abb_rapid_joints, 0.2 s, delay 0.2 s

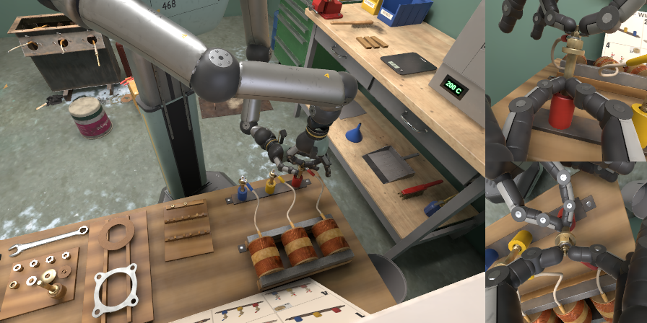R joints 68 -15 -91 48 -80 -16 112, 481 138 119, -4 0 -100, 76 65 -3, 4, tips 0 -12 129, 23 86 142, 0 9 131, -23 79 145. L joints -2 19 -62 57 65 35 145, 462 145 63, 94 -28 19, -30 -95 10, 0, tips 0 7 144, 23 -94 136, 0 -6 148, -23 -94 136. Torso joints 894. Base. Camera 728 -372 762, -46 44 -77, 67 74 3
T_ROB_R: MoveAbsJ [68.2,-15.3,-91.4,48.4,-79.8,-16.2,111.8], vmax, fine, tool0;
T_ROB_R: g_MoveTo 4.0;
T_ROB_R: Set_thumb [0.0,-12.4,129.1];
T_ROB_R: Set_index [23.0,85.7,142.2];
T_ROB_R: Set_middle [0.0,9.3,130.8];
T_ROB_R: Set_ring [-23.0,79.1,144.7];
T_ROB_L: MoveAbsJ [-2.0,18.7,-62.3,57.2,64.7,35.3,144.7], vmax, fine, tool0;
T_ROB_L: g_MoveTo 0.0;
T_ROB_L: Set_thumb [0.0,7.0,143.7];
T_ROB_L: Set_index [23.0,-93.8,136.2];
T_ROB_L: Set_middle [0.0,-5.8,147.9];
T_ROB_L: Set_ring [-23.0,-93.6,136.1];
Set_torso [894.4];
Set_base [0.0,0.0,0.0];

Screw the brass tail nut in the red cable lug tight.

T_ROB_R: MoveAbsJ [73.2,-15.5,-101.7,52.0,-74.7,-6.4,90.6], vmax, fine, tool0;
T_ROB_R: g_MoveTo 9.3;
T_ROB_R: Set_thumb [0.0,-14.4,129.1];
T_ROB_R: Set_index [23.0,86.8,142.1];
T_ROB_R: Set_middle [0.0,13.1,130.9];
T_ROB_R: Set_ring [-23.0,81.2,143.6];
T_ROB_L: MoveAbsJ [-0.9,18.1,-62.3,56.7,63.7,34.8,144.4], vmax, fine, tool0;
T_ROB_L: g_MoveTo 0.3;
T_ROB_L: Set_thumb [0.0,3.4,142.6];
T_ROB_L: Set_index [23.0,-98.7,133.2];
T_ROB_L: Set_middle [0.0,7.5,142.6];
T_ROB_L: Set_ring [-23.0,-94.9,135.6];
Set_base [0.0,-0.1,0.0];
